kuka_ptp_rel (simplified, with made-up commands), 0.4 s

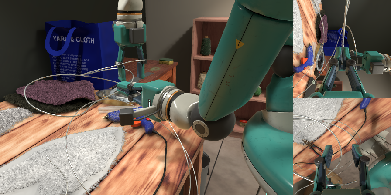R joints -10 27 89 -22 69 83, 511 -190 259, 1 -1 -100, -90 -44 -1, 44. L joints -15 43 129 -34 -68 -100, 528 -81 258, 65 -76 -1, -1 -2 100, 1. Torso joints 523. Camera 504 452 446, -5 -93 -37, -100 6 -2

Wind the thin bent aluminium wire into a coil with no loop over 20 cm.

R: PTP_REL {A1 -0.30, A2 -0.12, A3 -0.76, A4 -0.20, A5 0.54, A6 0.90}
R: GRIP(0.0)
L: GRIP(0.0)
